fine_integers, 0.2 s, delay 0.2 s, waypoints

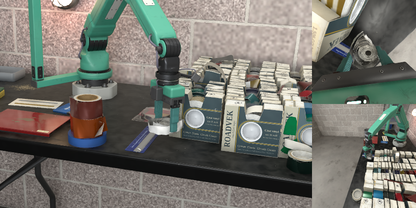R 531 -148 65, 0 0 -100, 97 -22 0, 69. Camera 1363 -1030 512, -67 68 -31, 70 71 3
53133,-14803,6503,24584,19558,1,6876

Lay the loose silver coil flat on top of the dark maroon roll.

47587,-19864,14294,24638,19548,-45,6285
